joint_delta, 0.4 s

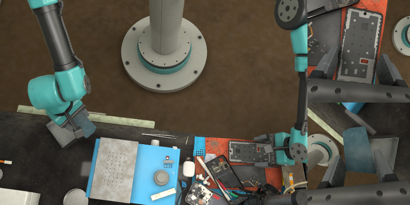R joints 3 44 92 -15 40 142, 688 -303 874, 9 17 -98, 72 -70 -5, 56. L joints 10 67 49 18 70 69, 778 292 789, -3 -60 -80, -100 6 -1, 74. Camera 969 -54 1838, -33 -1 -94, 0 100 0

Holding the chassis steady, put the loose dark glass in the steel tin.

R510501492504506486496 L500500500500501500497
